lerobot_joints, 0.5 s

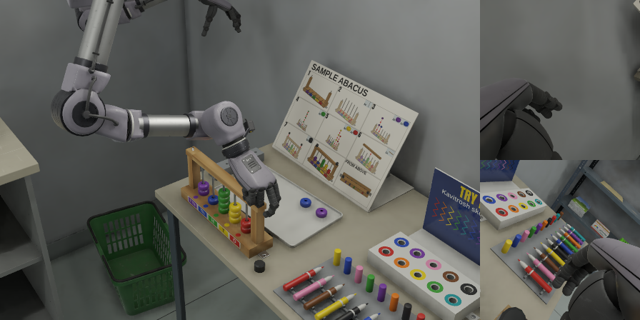R joints -36 21 111 -21 -66 85, 242 -452 182, 0 0 -100, 44 -90 0, 41, tips 15 18 125, 23 75 125, 5 75 125, -11 40 66, -27 38 60. L joints -10 19 121 13 -73 10, 425 338 290, 0 0 -100, -100 0 0, 96, tips 15 12 123, 26 -105 124, 5 -106 125, -16 -106 122, -40 -102 103. Torso joints 708. Base. Camera -206 -1510 1073, 29 78 -55, 93 -36 0
{"right_j1.pos": -35.5, "right_j2.pos": 21.0, "right_j3.pos": 110.8, "right_j4.pos": -21.0, "right_j5.pos": -66.5, "right_j6.pos": 85.1, "right_grip.pos": 43, "right_thumb_x.pos": 14.7, "right_thumb_y.pos": 18.5, "right_thumb_z.pos": 124.6, "right_index_x.pos": 23.0, "right_index_y.pos": 74.6, "right_index_z.pos": 125.1, "right_middle_x.pos": 5.0, "right_middle_y.pos": 74.7, "right_middle_z.pos": 125.4, "right_ring_x.pos": -11.3, "right_ring_y.pos": 40.4, "right_ring_z.pos": 65.5, "right_little_x.pos": -27.0, "right_little_y.pos": 37.6, "right_little_z.pos": 59.7, "left_j1.pos": -9.8, "left_j2.pos": 18.7, "left_j3.pos": 120.6, "left_j4.pos": 13.3, "left_j5.pos": -72.7, "left_j6.pos": 9.8, "left_grip.pos": 100, "left_thumb_x.pos": 15.0, "left_thumb_y.pos": 12.0, "left_thumb_z.pos": 123.1, "left_index_x.pos": 25.9, "left_index_y.pos": -105.4, "left_index_z.pos": 124.4, "left_middle_x.pos": 5.0, "left_middle_y.pos": -106.2, "left_middle_z.pos": 125.3, "left_ring_x.pos": -16.1, "left_ring_y.pos": -106.3, "left_ring_z.pos": 121.7, "left_little_x.pos": -39.7, "left_little_y.pos": -102.0, "left_little_z.pos": 103.2, "t1.pos": 708.4, "forward.pos": 0.0, "left.pos": 0.0, "turn_left.pos": 0.0}

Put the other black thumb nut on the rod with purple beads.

{"right_j1.pos": -33.2, "right_j2.pos": 21.0, "right_j3.pos": 89.2, "right_j4.pos": -24.9, "right_j5.pos": -39.1, "right_j6.pos": 81.1, "right_grip.pos": 43, "right_thumb_x.pos": 14.8, "right_thumb_y.pos": 18.6, "right_thumb_z.pos": 124.6, "right_index_x.pos": 23.2, "right_index_y.pos": 75.2, "right_index_z.pos": 125.3, "right_middle_x.pos": 5.0, "right_middle_y.pos": 74.8, "right_middle_z.pos": 125.5, "right_ring_x.pos": -11.5, "right_ring_y.pos": 40.4, "right_ring_z.pos": 65.6, "right_little_x.pos": -27.2, "right_little_y.pos": 37.5, "right_little_z.pos": 59.4, "left_j1.pos": -9.9, "left_j2.pos": 18.6, "left_j3.pos": 120.6, "left_j4.pos": 13.2, "left_j5.pos": -72.7, "left_j6.pos": 9.8, "left_grip.pos": 100, "left_thumb_x.pos": 15.0, "left_thumb_y.pos": 11.9, "left_thumb_z.pos": 123.1, "left_index_x.pos": 25.9, "left_index_y.pos": -105.4, "left_index_z.pos": 124.4, "left_middle_x.pos": 5.0, "left_middle_y.pos": -106.2, "left_middle_z.pos": 125.3, "left_ring_x.pos": -16.1, "left_ring_y.pos": -106.3, "left_ring_z.pos": 121.7, "left_little_x.pos": -39.7, "left_little_y.pos": -102.0, "left_little_z.pos": 103.2, "t1.pos": 708.4, "forward.pos": -0.1, "left.pos": 0.0, "turn_left.pos": 0.0}
